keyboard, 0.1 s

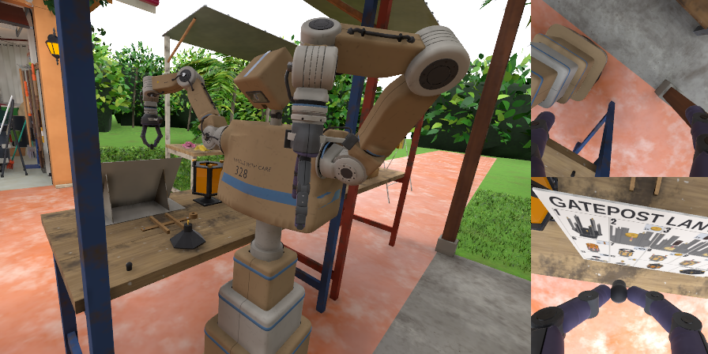R -551 193 1255, 0 100 0, -61 0 -79, 14, tips 0 -16 146, 0 14 146. L 73 155 441, 0 100 0, -7 0 -100, 126, tips 0 75 146, 0 -74 147. Base. Camera 515, 2 24 97, 100 -9 0

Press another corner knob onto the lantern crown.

R> a1 x14 L> a1 B -12 5 -3.1
